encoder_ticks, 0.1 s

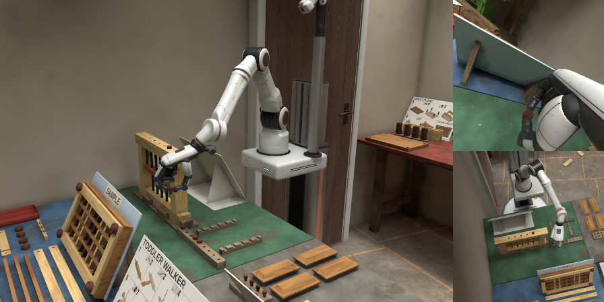R joints -26 29 103 116 -39 -63, 720 191 978, 18 -5 -98, 91 -36 18, 7, tips 24 45 155, 25 85 157, 9 62 97, -14 58 87, -30 57 79. Torso joints 577. Base. Camera 1351 1583 1595, -52 -81 -29, -84 54 0
1758,2377,3223,3368,1607,1334,7,24,45,155,25,85,157,9,62,97,-14,58,87,-30,57,79,577,0,0,2048

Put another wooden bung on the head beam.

1788,2335,3215,3432,1591,1264,4,24,47,153,25,83,156,9,62,98,-14,58,87,-30,57,79,577,0,0,2048
